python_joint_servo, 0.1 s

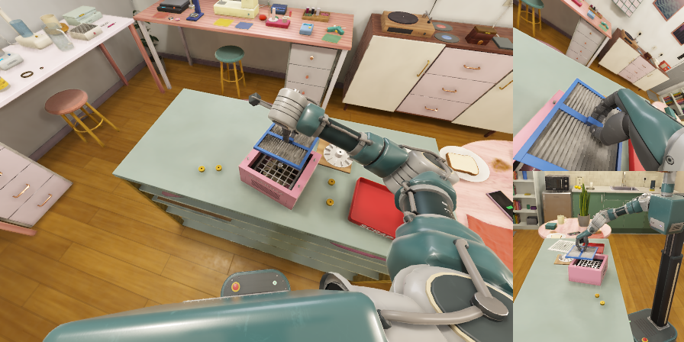R joints 56 41 -61 112 30 -106 90, 546 -157 190, 0 1 -100, 79 -61 -1, 9, tips 15 34 124, 24 57 126, 7 58 125, -10 42 57, -22 41 52. Torso joints 760. Base. Head -5 58. Camera 122 -10 667, 53 -4 -85, -9 -100 0
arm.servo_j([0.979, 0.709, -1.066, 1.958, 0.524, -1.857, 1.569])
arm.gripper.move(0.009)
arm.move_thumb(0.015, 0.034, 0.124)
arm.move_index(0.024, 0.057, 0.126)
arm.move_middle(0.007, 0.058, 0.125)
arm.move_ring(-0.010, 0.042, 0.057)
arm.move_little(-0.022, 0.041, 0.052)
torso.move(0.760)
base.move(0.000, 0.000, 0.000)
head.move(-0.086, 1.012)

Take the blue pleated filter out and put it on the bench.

arm.servo_j([1.000, 0.720, -1.050, 1.853, 0.528, -1.761, 1.481])
arm.gripper.move(0.000)
arm.move_thumb(0.016, 0.044, 0.121)
arm.move_index(0.023, 0.052, 0.124)
arm.move_middle(0.006, 0.053, 0.123)
arm.move_little(-0.021, 0.040, 0.052)
base.move(0.000, 0.000, 0.001)
head.move(-0.084, 1.009)
